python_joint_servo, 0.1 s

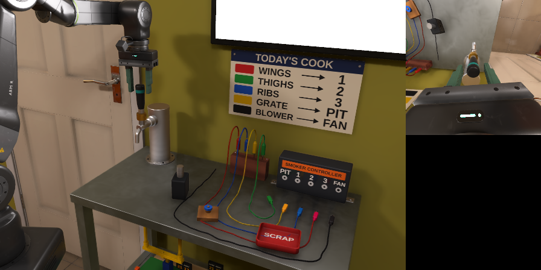R joints 26 28 66 0 86 168, 493 -283 290, -1 0 -100, 24 97 0, 49. Torso joints 385. Camera -612 -515 596, 92 3 -38, 4 -100 1
arm.servo_j([0.452, 0.486, 1.153, 0.000, 1.508, 2.931])
arm.gripper.move(0.049)
torso.move(0.385)

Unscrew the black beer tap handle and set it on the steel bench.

arm.servo_j([0.451, 0.490, 1.175, 0.000, 1.480, 2.931])
